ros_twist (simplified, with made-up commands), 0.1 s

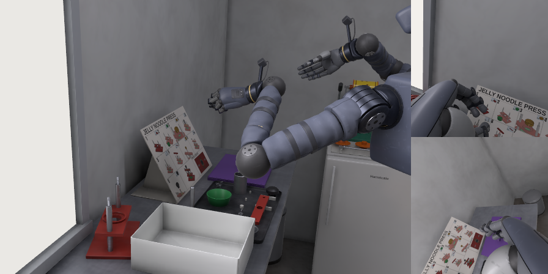R 458 109 503, 38 84 -38, 81 -50 -30, 96, tips 15 -12 123, 21 106 124, 4 106 125, -13 107 122, -28 104 102. L 531 408 374, 80 -3 -60, -17 -97 -17, 15, tips 16 -33 122, 23 -63 124, 6 -63 123, -10 -40 65, -21 -39 59. Base. Camera -732 1150 711, 84 -46 -30, -47 -88 4

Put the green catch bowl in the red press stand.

right_twist: {linear: {x: 0.000, y: 0.000, z: 0.000}, angular: {x: 0.00, y: 0.00, z: 0.00}}
right_gripper: {position: 0.096}
right_thumb: {thumb_x: 0.000, thumb_y: 0.000, thumb_z: 0.000}
right_index: {index_x: 0.000, index_y: 0.000, index_z: 0.000}
right_middle: {middle_x: 0.000, middle_y: 0.000, middle_z: 0.000}
right_ring: {ring_x: 0.000, ring_y: 0.000, ring_z: 0.000}
right_little: {little_x: 0.000, little_y: 0.000, little_z: 0.000}
left_twist: {linear: {x: 0.013, y: -0.050, z: -0.162}, angular: {x: 0.38, y: 0.54, z: -0.17}}
left_gripper: {position: 0.019}
left_thumb: {thumb_x: -0.016, thumb_y: 0.118, thumb_z: 0.028}
left_index: {index_x: 0.007, index_y: -0.063, index_z: 0.015}
left_middle: {middle_x: 0.000, middle_y: -0.065, middle_z: 0.021}
left_ring: {ring_x: 0.000, ring_y: 0.002, ring_z: 0.023}
left_little: {little_x: 0.004, little_y: 0.000, little_z: 0.023}
cmd_vel: {linear: {x: 0.000, y: 0.000}, angular: {z: 0.00}}
